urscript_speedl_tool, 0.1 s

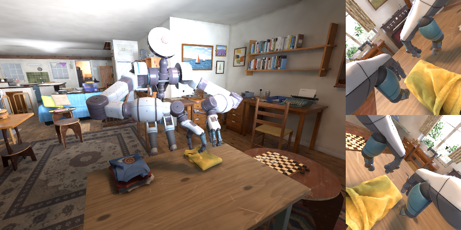R 126 427 811, 0 100 -8, 82 -4 -57, 42, tips 22 27 153, 30 89 155, 6 90 155. L 246 428 886, 7 100 -3, -13 4 99, 38, tips 22 -30 153, 30 -88 154, 6 -89 154. Base. Camera 1308, 0 27 96, 100 2 0

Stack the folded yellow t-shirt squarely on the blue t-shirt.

speedl(in_tool([-0.020, 0.123, 0.057, 0.31, 0.08, 0.11]), a=5) # right
rq_move(167) # right
set_thumb([0.000, 0.000, 0.000]) # right
set_index([0.000, 0.000, 0.000]) # right
set_middle([0.000, -0.009, 0.000]) # right
speedl(in_tool([-0.010, -0.124, 0.054, -0.32, 0.08, -0.11]), a=5) # left
rq_move(179) # left
set_thumb([0.001, 0.010, 0.007]) # left
set_index([0.000, 0.000, 0.000]) # left
set_middle([0.000, 0.000, 0.000]) # left
set_base([0.000, 0.000, 0.00])
